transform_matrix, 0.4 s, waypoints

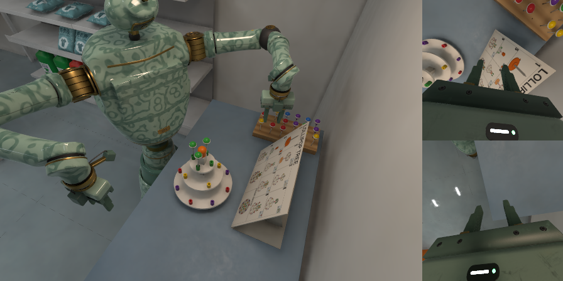R 428 -328 282, -1 2 -100, 84 54 0, 45. L 459 327 279, 0 2 -100, 67 74 2, 41. Base. Camera 856 -257 892, -54 39 -74, 58 81 1
right matrix: -0.544 0.839 -0.006 0.428 0.839 0.544 0.016 -0.328 0.017 0.004 -1.000 0.282; gripper: 0.045
left matrix: -0.743 0.669 -0.001 0.459 0.669 0.743 0.024 0.327 0.017 0.017 -1.000 0.279; gripper: 0.041
base: 0.000 0.000 0.000

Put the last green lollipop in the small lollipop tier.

right matrix: -0.544 0.839 -0.006 0.428 0.839 0.544 0.015 -0.328 0.016 0.003 -1.000 0.282
left matrix: -0.336 0.942 0.018 0.468 0.942 0.336 0.006 0.460 -0.001 0.019 -1.000 0.236
